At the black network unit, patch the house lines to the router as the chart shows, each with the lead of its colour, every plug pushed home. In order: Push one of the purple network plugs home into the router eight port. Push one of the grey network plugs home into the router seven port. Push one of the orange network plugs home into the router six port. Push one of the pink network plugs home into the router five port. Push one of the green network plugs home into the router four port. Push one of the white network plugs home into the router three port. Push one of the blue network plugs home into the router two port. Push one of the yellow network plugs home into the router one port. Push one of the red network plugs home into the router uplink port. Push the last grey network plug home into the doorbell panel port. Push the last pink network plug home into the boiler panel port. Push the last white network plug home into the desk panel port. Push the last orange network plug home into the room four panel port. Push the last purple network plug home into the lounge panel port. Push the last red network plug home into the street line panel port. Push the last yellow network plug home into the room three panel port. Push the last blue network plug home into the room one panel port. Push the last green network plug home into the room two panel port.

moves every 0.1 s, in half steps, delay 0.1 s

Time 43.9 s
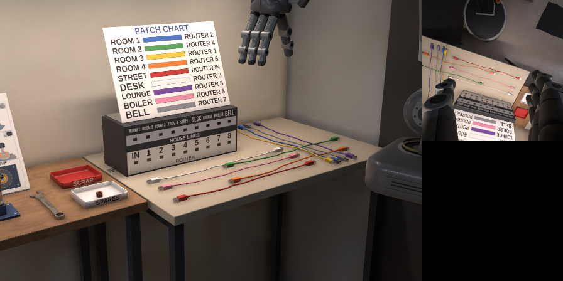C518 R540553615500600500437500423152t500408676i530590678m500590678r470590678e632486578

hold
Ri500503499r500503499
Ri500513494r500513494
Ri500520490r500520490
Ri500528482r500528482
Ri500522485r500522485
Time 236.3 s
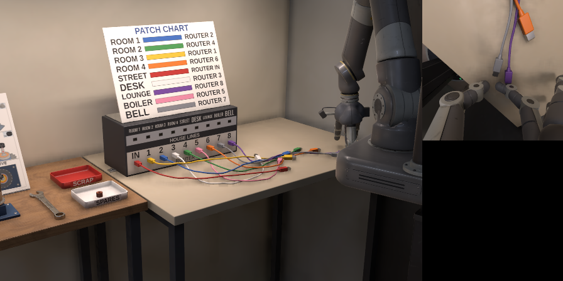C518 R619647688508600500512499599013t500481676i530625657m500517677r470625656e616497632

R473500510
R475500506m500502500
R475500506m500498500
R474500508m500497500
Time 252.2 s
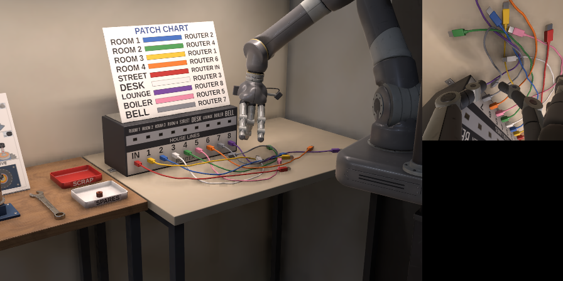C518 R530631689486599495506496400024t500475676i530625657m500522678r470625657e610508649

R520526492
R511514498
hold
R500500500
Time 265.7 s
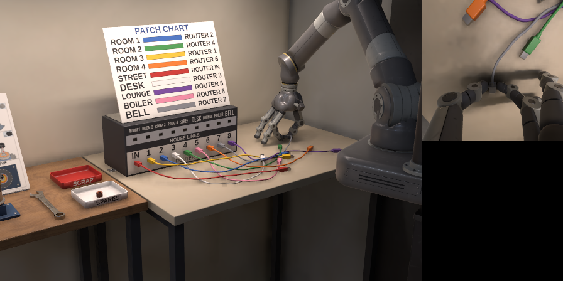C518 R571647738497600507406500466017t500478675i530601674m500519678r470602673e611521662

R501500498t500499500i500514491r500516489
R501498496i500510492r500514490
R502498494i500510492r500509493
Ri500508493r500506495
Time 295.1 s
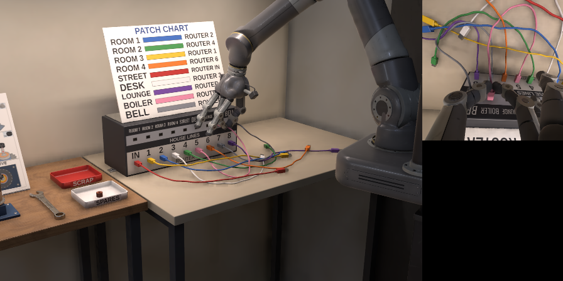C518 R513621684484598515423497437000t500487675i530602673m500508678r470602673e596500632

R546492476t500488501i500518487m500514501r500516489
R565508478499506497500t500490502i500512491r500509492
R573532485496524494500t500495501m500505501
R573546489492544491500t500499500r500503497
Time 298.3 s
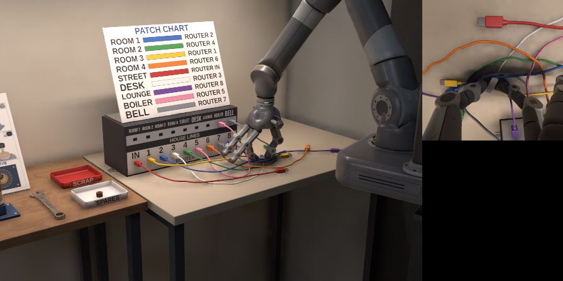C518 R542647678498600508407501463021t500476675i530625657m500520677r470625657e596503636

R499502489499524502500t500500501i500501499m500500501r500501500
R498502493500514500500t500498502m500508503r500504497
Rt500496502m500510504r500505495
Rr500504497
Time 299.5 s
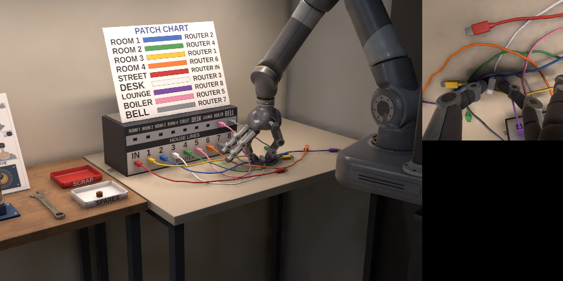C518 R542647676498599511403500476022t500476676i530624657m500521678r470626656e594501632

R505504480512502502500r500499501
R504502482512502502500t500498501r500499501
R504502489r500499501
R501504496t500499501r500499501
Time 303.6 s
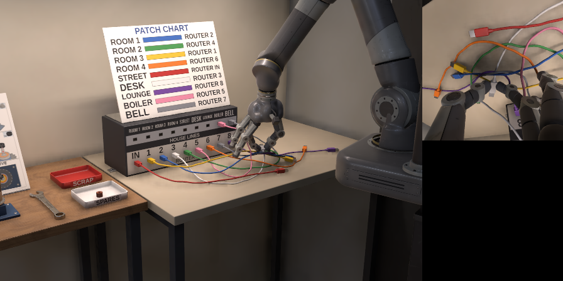C518 R543636674498598521402503478008t500485675i530599675m500516678r470598675e597495619

R456428479492474497500i500497501
R438446473492474497500
R426462471492476497500
R417478476492476497500
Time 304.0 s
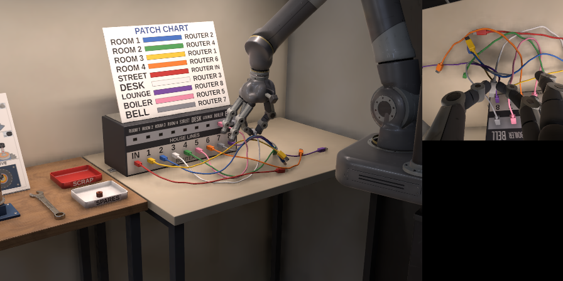C518 R534621670496599515409503458008t500485675i530595676m500516678r470595676e601493615

R413490483492476497500
R412500491495476496500
R411506500495476496500
R412510510494480498500
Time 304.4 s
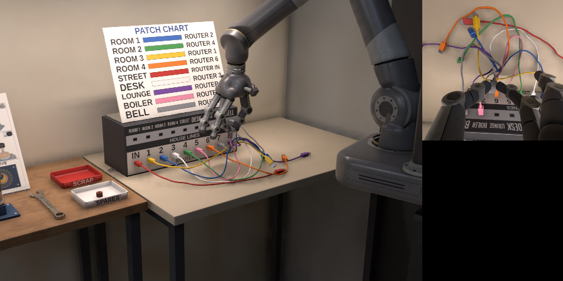C518 R515618666497599510419503442008t500485675i530595676m500516678r470595676e592497622

R417510520496484499500e447546550
R436508527
R458504530499498502500t500521490i500498501m500466482r500498501
R478500522t500518492m500471486r500497501
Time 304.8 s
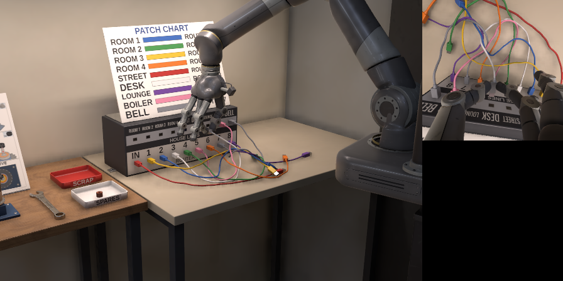C518 R497620670498600506426503432008t500485675i530595676m500516678r470595676e581507632

R489498513t500512495i500497502m500479491r500496502
Rt500511496i500499501m500481492r500498501
R499500502r500501500
Rt500512495i500501499
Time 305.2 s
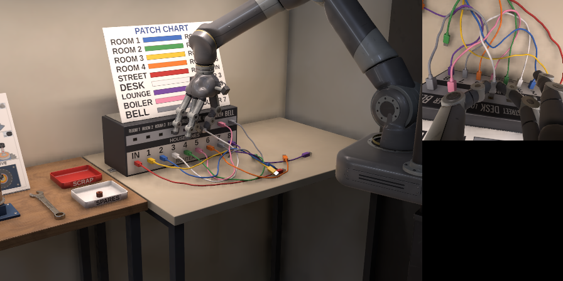C518 R494620673497600506426502432009t500484676i530593677m500517678r470592677e578510634

hold
hold
hold
R499500502
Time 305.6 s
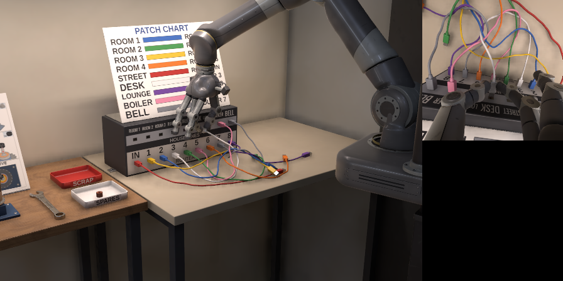C518 R494620673497600506426502432009t500484676i530593677m500517678r470594677e578510634

R497500503500498500500
R496500505
R496500505
R496500505
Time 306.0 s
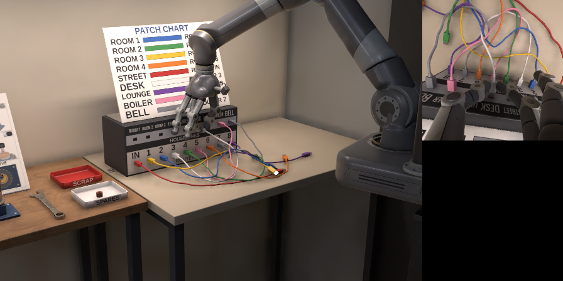C518 R493620674497600506427502432009t500484676i530594676m500517678r470594677e578510635

R496500505
R496498507502498501500
R496498507504496501500
R495500509506496502500t500514494i500501500m500479491
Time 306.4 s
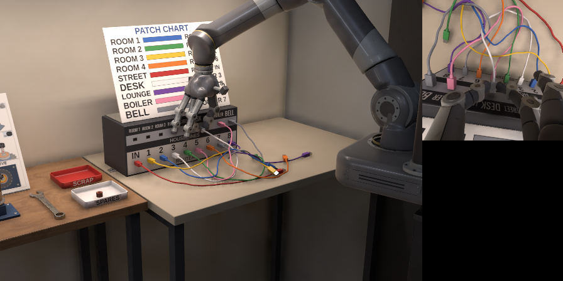C518 R493620675497600506428502431009t500484676i530594676m500517678r470594677e577511635

R494500511505496504500t500516493m500475489
R495500509t500519491m500472486
Rt500521490m500468484
Rt500524488m500465481
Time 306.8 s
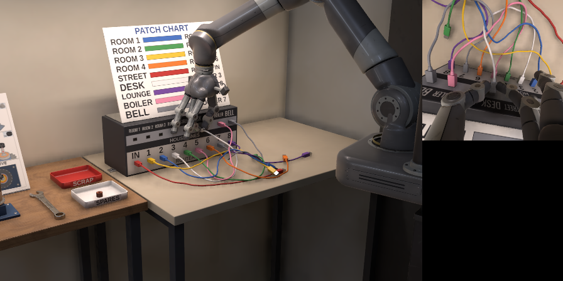C518 R492620676495600509429503429009t500484676i530595676m500516678r470594677e578510635

Rt500526487m500462479
hold
R499500502500500500500
hold
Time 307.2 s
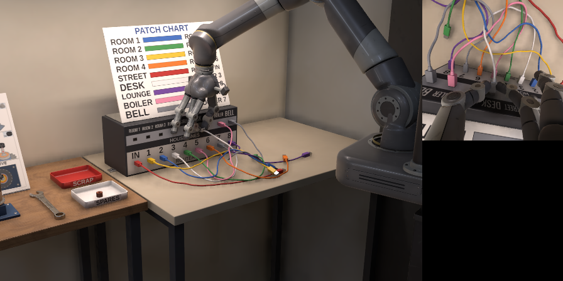C518 R492620676495600509429503429008t500485675i530595676m500516678r470594677e578510635

hold
hold
R500500500
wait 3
Rt500524488m500463480
R497500501502500501500t500512495m500481492
R497500503504500501500t500499500m500500501
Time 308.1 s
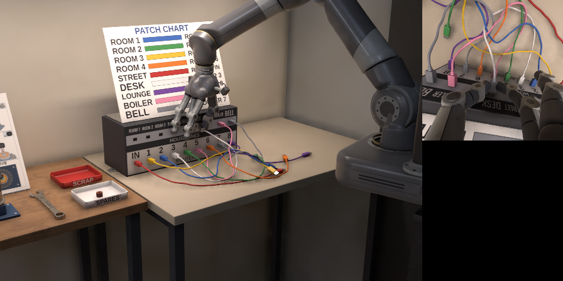C518 R492620676495600509429503429008t500485675i530595676m500516678r470594677e578510635

R497500503503500503500t500498500m500501500
R499502502503500503500t500497500m500503500
R504502495503504505500t500498499m500503499
R507502485502506507500
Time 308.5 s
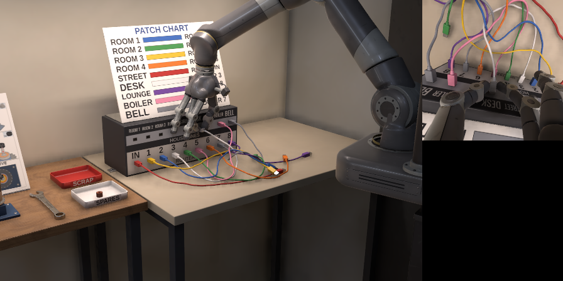C518 R492620676493599511429503429013t500482676i530595676m500518678r470594676e579509634

R511504479501508509500t500499500m500501500
R512504477502510511500t500499500
R511504479502508511500m500499500
R510502482501506509500i500530480m500496500r500531480
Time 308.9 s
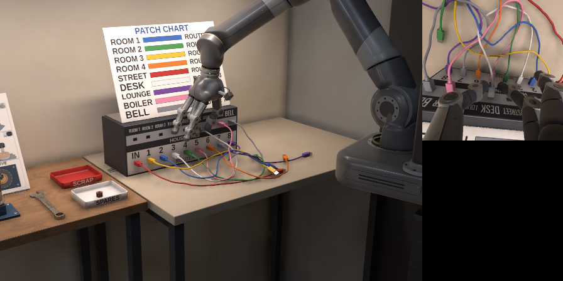C518 R494621672487598513425499434017t500480676i530595676m500520678r470594676e583505630

R506502489m500495500
R503500497i500525483
R500500500m500495500
R499500502m500495500
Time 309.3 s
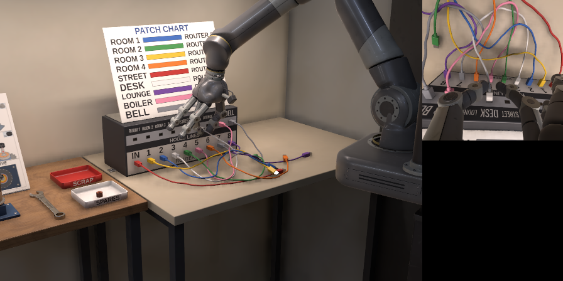C518 R495621670484598514423496436014t500479676i530622659m500516678r470622659e585503628

Rm500495500
R499500504m500495500
Rm500495500
Rm500495500
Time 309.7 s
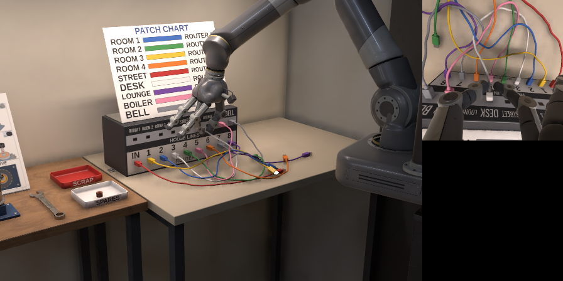C518 R495621670484598514423497436008t500479676i530625657m500511678r470625657e585503629

Rm500495500
Rm500495500
Rt500505499m500493497r500499501
R498500499t500515494i500497503m500479488r500494505
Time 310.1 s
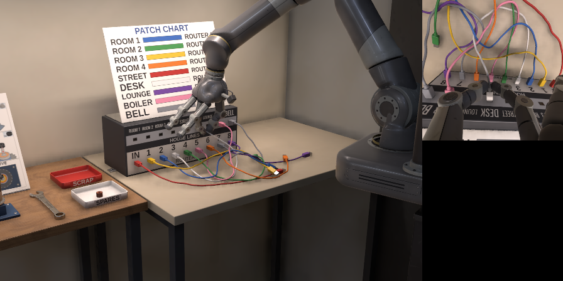C518 R495621670484598514423497436003t500479676i530625657m500506678r470625657e585503629

R497500497t500522491i500492506m500471482r500493506
R497500497t500516494i500492506m500478488r500493506
R497498497t500513495i500492506m500481490r500492506
Rt500513495i500492506r500492506
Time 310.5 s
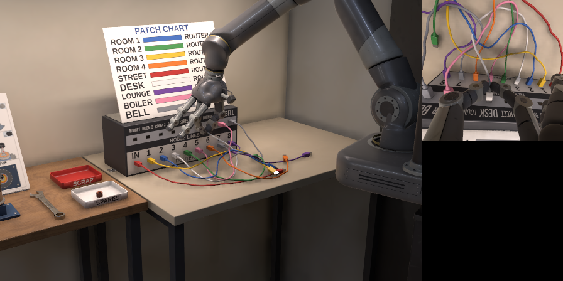C518 R495622670484598514423497436000t500481675i530618662m500504678r470619662e584503629

Rt500514495i500492505m500480489r500492506
Ri500492505m500479488r500492505
R500500500t500515494i500492505m500478488r500492505
Rt500517493i500492505m500474485r500493504
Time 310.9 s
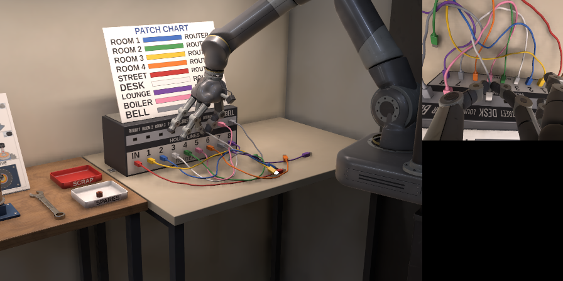C518 R494621670484598514423497436000t500481675i530609669m500505678r470610669e584503628

R495500503t500519492i500492505m500472483r500493504
R491500508t500520491i500491504m500471482r500494503
R489500513t500522490i500494503m500468480r500495503
R488500517t500525488i500495502m500464476r500496502
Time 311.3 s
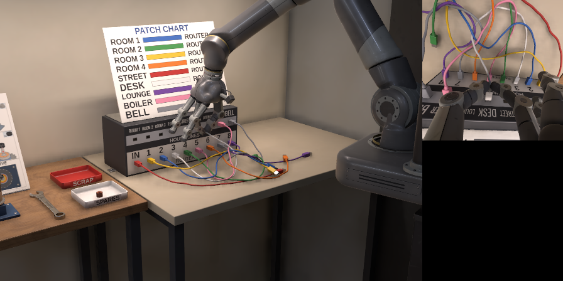C518 R494621670484598514423497436000t500482675i530600674m500505678r470601674e584504629

R487500519t500528486m500460471r500497501
R487500521t500531484m500456467
R485498525t500532483m500454465r500498500
R483500526r500498501
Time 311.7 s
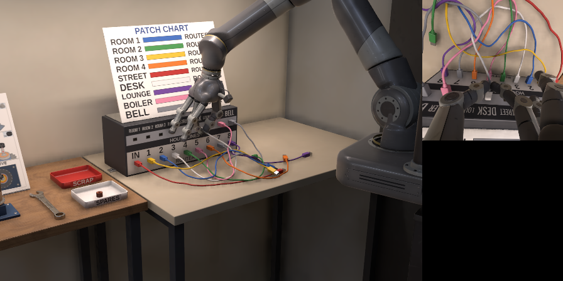C518 R493621671485598513423497436000t500482675i530595676m500504678r470597676e582505630

R490500516
R499500504
R503502497
R506500494
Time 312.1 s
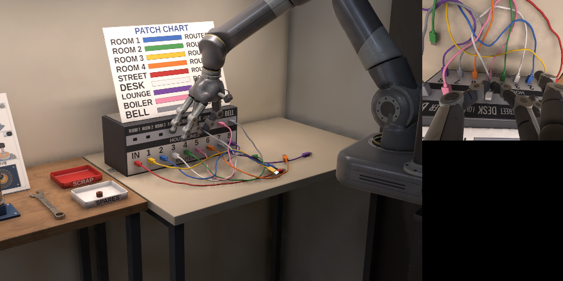C518 R493621671484598513423497436000t500483675i530595676m500504678r470595676e583505630

R506500494
hold
hold
hold
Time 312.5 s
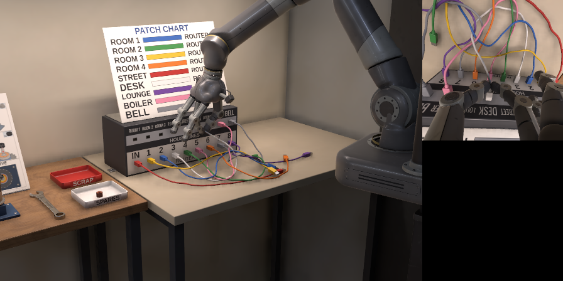C518 R493621671484598514423497436000t500483675i530595676m500504678r470595676e584504629

hold
R501500496t500531483m500455465
R504496495t500523489i500507497m500467477r500508496
R511484491499504497500t500507497i500520489m500494494r500517491
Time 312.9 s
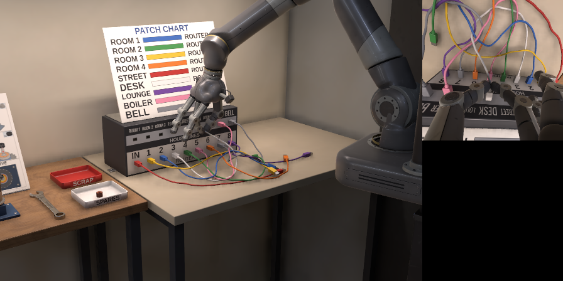C518 R493621671484598514423497436000t500483675i530595676m500504678r470595676e584504629

R523470487499508497500t500495501i500522486m500514500r500528482
R547456486497514497500t500494501i500523484m500517500
R568446493497518497500t500491502r500512491
R583456505495522496500t500495501m500509502r500506495
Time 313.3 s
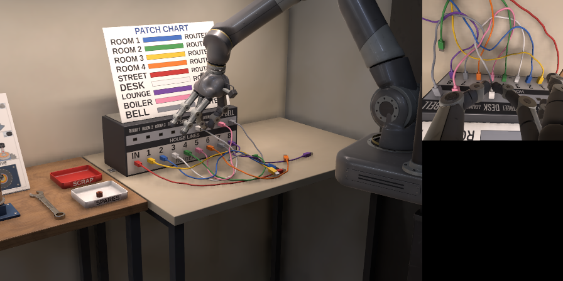C518 R499615669486598514420497440007t500482675i530617663m500512676r470619662e588500625

R594466511496524494500
R601478513496524494500r500502498
R605492514496524494500
R604506518494524494500r500502498
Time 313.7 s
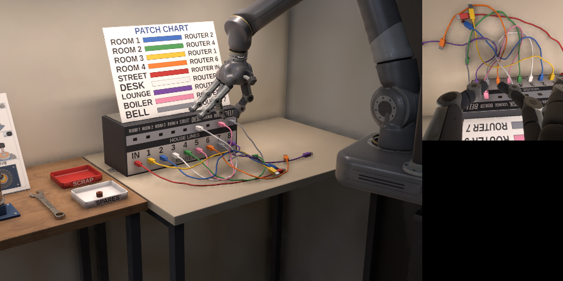C518 R519607670490599514411497455021t500477676i530625657m500522678r470623658e600493616

R600516517493524496500
R597526518495522496500
R595536518495522496500
R588550515495520496500
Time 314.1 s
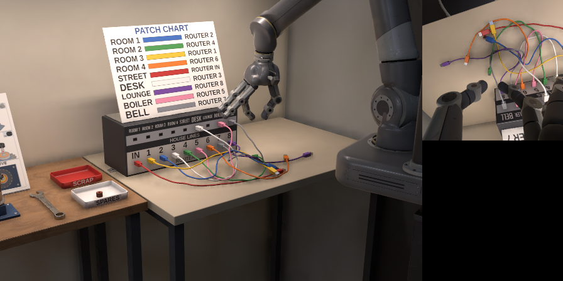C518 R541611673495599511404498472021t500477676i530625657m500522678r470623659e608490610

R578562514495520496500
R564574511497516497500
R549580510499512497500
R530570506
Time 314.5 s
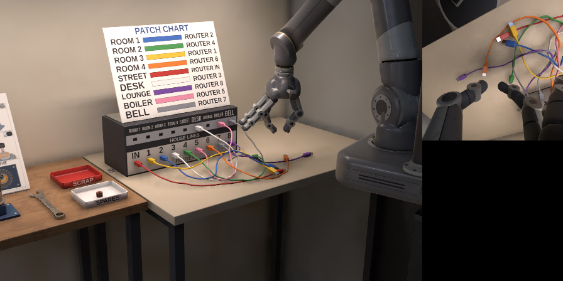C518 R559624676498600508401499486021t500477676i530625657m500522678r470623659e609491614

R515556501500502500500
R506540500
R503528499
R500514500r500503497
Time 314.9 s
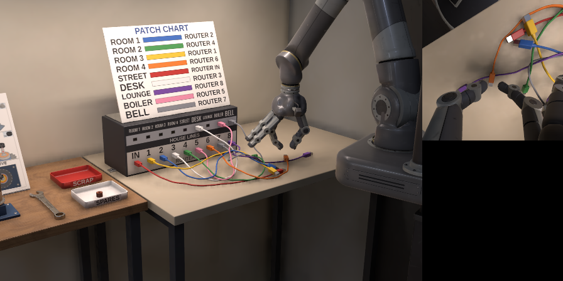C518 R563637677499600507401500489021t500477676i530625657m500521678r470623659e606494622

R500506500r500503496
Rr500504496
Rr500505495
Rr500504495
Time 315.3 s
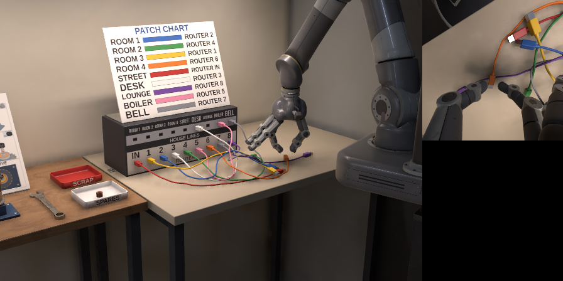C518 R563639677499600507401500489021t500477676i530625657m500521678r470623659e605494624

Rr500503497
R500500500501500498500r500501498
R501502498505502497500r500502498
R499506496510504497500
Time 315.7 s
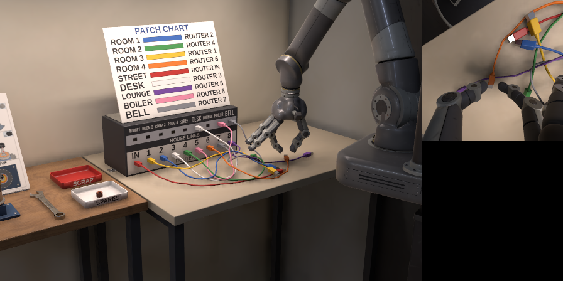C518 R563639677499600508401500489021t500477676i530625657m500521678r470623659e605494624

R501514492512504496500r500504496
R499524489512504496500r500505495
R498528493r500505494
R501528498r500505494
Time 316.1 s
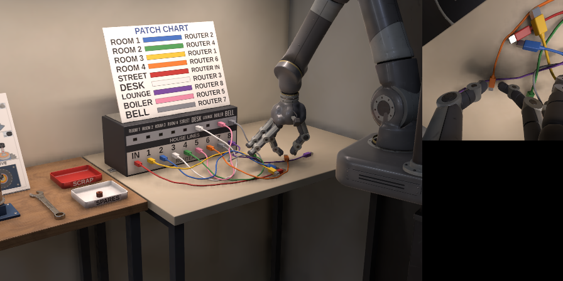C518 R563642676502599516400503492021t500477676i530625657m500521678r470622659e601495621

R502520501r500506493
R500510500r500506493
Rr500506492
Rr500506492
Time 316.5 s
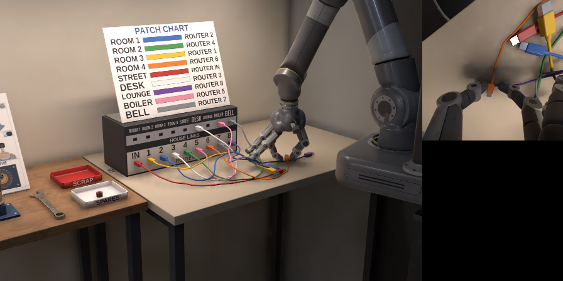C518 R563647675502599516400504492021t500477676i530625657m500521678r470623658e598496624

Rt500504500m500495500r500503496
Rt500505500m500494500r500501499
Rm500494500
Rt500505500m500494500r500501499
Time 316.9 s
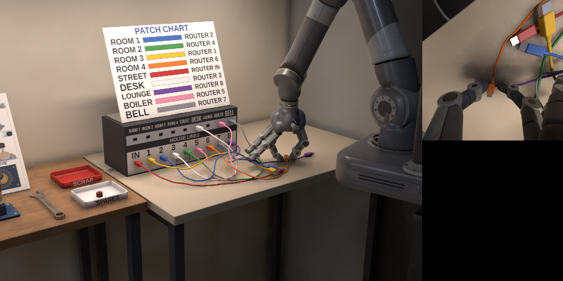C518 R563647675502599516400504492016t500479676i530625657m500518679r470623658e598496624

Rt500501500m500497499
Rt500506498i500498501m500490496r500500499
Rt500511496i500494505m500483493r500497503
Rt500513495i500491508m500480492r500493505
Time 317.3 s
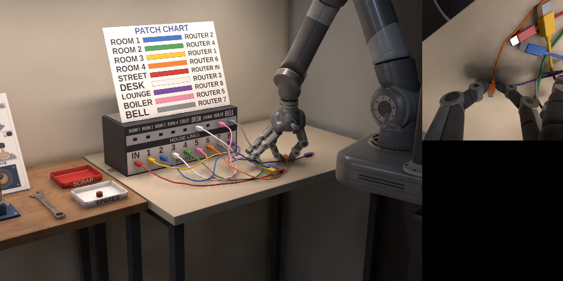C518 R563647675502599516400504492012t500481676i530625657m500516679r470622659e598496624

R500498500i500492507m500481492r500492506
R500488500i500493505r500492506
R500478500i500494504r500492505
R500472500i500496503r500492505
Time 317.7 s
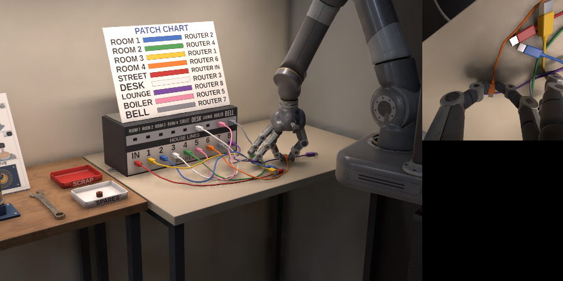C518 R563646675502599516400504492009t500482676i530613667m500515678r470613666e599496623

R500474500r500493505
R500482500r500492505
hold
Rr500500499
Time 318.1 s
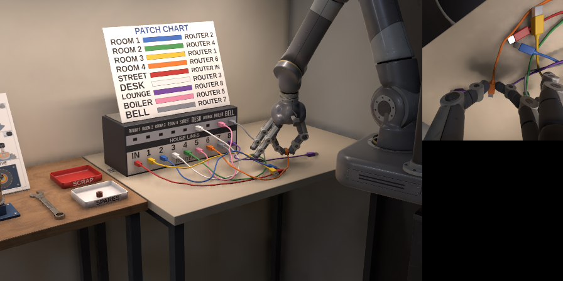C518 R563640675502599516400504492009t500482676i530608670m500515678r470605672e602494620

Rr500500499
Ri500499500r500498501
Rt500514495m500479491r500495502
R501484498t500521490i500501499m500468483
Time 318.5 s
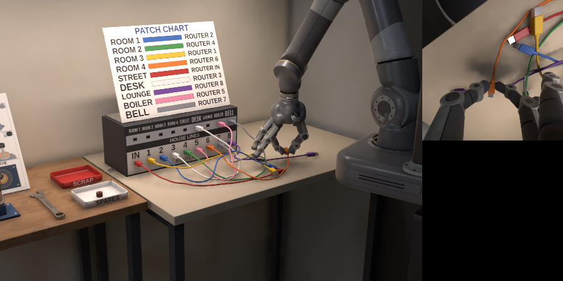C518 R563640675503599516400504492009t500482676i530608670m500515678r470602673e602494620

R502462494t500526487i500497502m500461477
R499442485t500526487i500495503r500497501
R494430479i500495503
R482428471r500498501
